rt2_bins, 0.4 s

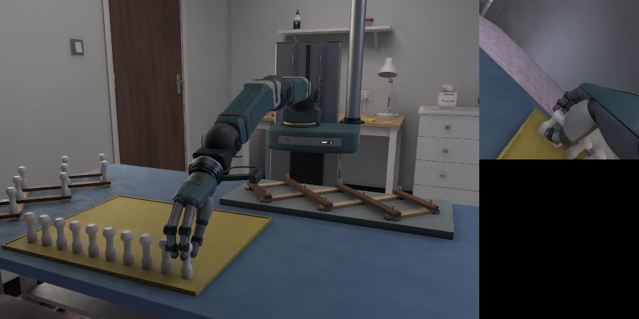R 931 -36 832, 37 -2 -93, 93 -6 37, 33, tips 15 23 124, 24 71 125, 6 71 125. Base. Camera 1501 242 1127, -93 -30 -22, -31 95 -1

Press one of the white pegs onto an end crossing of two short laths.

0 127 128 122 128 128 128 168 128 128 128 128 128 128 128 128 128 128 128 128
